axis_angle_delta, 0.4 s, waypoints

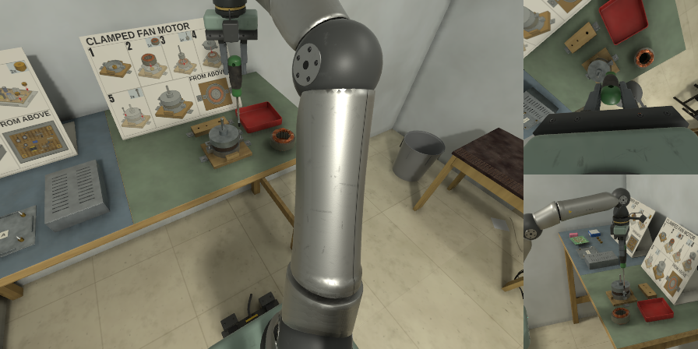R 572 -129 250, 0 0 -100, -46 -89 0, 32. Base. Camera 2 112 540, 59 -33 -74, -48 -88 0

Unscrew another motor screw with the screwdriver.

position: -0.8 0.8 0.9; rotation: 0.00 0.00 -1.00 47.6; gripper: 2.4
base: 0.0 0.0 0.0
